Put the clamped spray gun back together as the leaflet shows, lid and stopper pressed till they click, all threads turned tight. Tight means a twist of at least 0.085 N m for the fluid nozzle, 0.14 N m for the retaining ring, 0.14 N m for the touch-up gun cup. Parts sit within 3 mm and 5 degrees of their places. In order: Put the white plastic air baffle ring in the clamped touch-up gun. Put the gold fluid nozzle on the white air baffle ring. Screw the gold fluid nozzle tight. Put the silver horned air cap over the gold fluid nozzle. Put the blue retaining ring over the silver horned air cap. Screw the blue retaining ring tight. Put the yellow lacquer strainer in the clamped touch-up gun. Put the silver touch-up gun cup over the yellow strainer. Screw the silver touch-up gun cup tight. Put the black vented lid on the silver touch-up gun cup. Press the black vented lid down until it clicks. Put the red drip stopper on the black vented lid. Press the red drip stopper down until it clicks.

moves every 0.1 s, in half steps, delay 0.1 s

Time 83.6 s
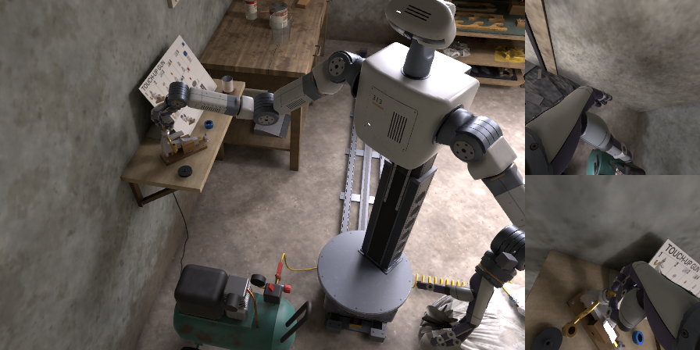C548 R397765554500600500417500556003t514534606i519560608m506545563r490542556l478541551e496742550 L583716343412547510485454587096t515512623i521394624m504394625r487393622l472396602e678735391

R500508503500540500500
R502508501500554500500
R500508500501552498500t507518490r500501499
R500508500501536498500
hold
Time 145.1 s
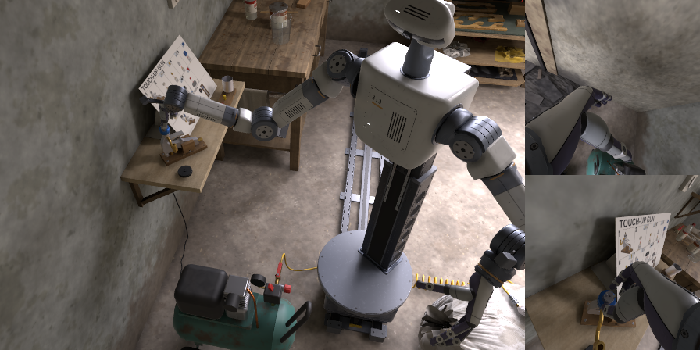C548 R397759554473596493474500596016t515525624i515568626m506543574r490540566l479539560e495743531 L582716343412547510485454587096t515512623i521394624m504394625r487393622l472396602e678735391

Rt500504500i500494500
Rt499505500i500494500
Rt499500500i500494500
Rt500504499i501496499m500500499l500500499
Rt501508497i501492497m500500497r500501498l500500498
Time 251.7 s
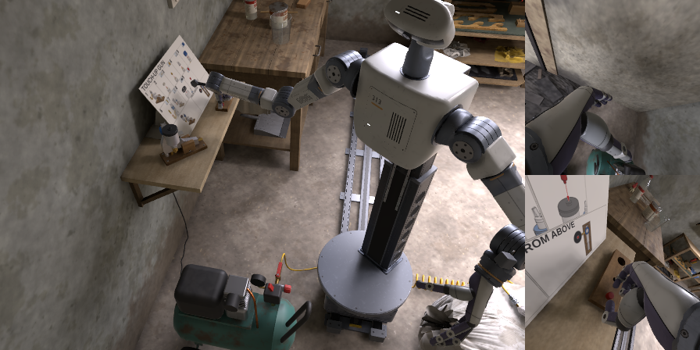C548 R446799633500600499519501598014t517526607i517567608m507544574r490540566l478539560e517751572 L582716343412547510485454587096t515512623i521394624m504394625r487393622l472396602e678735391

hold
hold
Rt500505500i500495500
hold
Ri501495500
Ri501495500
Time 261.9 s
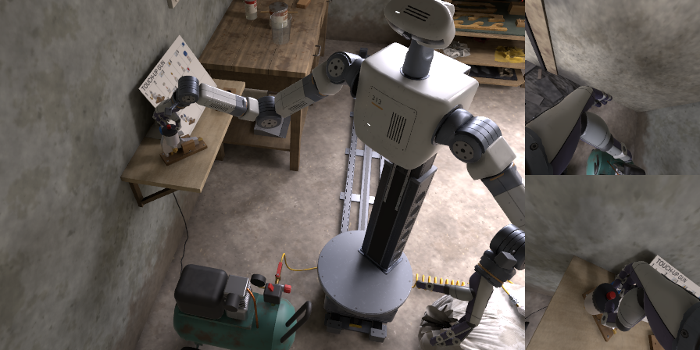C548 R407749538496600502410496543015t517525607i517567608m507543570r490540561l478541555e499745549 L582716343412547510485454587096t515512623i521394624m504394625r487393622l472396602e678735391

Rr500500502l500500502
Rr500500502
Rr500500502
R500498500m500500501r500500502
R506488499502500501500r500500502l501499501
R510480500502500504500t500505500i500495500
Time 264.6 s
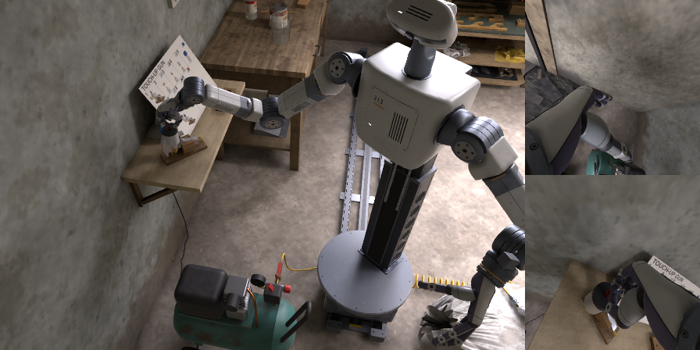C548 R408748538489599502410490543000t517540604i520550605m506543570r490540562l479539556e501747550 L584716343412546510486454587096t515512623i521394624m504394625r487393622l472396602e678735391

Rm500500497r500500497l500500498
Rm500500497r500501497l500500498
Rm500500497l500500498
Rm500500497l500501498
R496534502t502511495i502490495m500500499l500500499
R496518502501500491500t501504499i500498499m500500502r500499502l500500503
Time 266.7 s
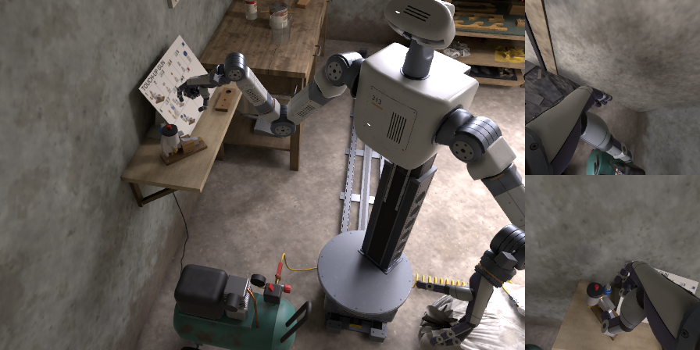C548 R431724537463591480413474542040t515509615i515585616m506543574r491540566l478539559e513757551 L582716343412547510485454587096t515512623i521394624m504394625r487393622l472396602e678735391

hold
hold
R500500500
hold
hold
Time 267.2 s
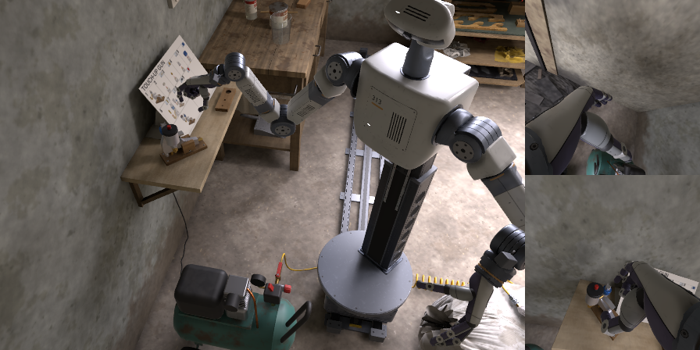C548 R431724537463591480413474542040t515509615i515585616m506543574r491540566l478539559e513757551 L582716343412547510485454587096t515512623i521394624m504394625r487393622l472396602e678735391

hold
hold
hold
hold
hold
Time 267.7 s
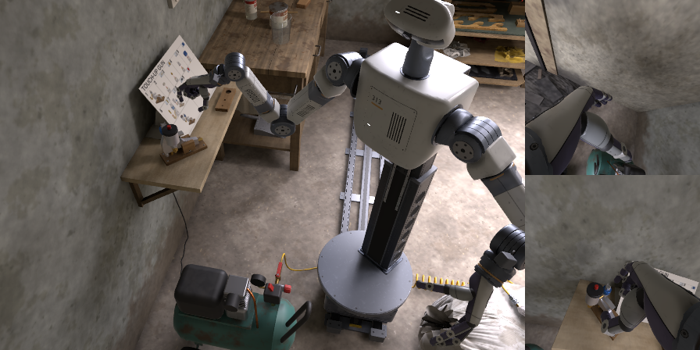C548 R431724537463591480413474542040t515509615i515585616m506543574r491540566l478539559e513757551 L582716343412547510485454587096t515512623i521394624m504394625r487393622l472396602e678735391

done
